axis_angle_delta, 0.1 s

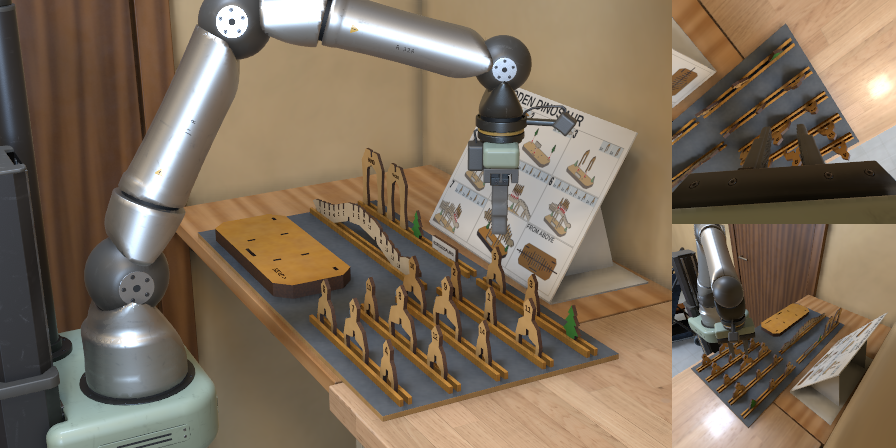R 532 -183 203, 0 0 -100, -53 -85 0, 32. Base. Camera -283 -1441 750, 38 86 -34, 91 -42 -3

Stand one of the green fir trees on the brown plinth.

position: 2.6 -1.4 -3.8; rotation: 0.00 0.00 -1.00 9.5
base: 0.0 0.0 0.0
